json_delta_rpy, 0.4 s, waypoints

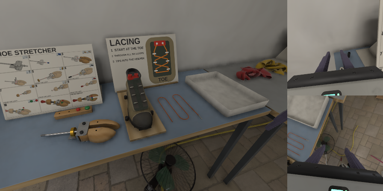R 386 -353 144, 33 -11 -94, -78 -59 -20, 84. L 559 819 110, 82 28 -50, 32 -95 0, 43. Base. Head 4 36. Camera 158 6 427, 81 6 -58, 8 -100 0

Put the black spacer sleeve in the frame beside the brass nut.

{"right": {"position": {"x": 0.0, "y": 0.3, "z": 0.2}, "rotation": {"roll": -0.1, "pitch": -0.2, "yaw": -0.1}}, "left": {"position": {"x": -2.2, "y": 1.1, "z": -0.1}, "rotation": {"roll": -0.4, "pitch": 0.4, "yaw": -0.5}}, "base": {"forward": 0.0, "left": 0.0, "turn_left": -4.3}}
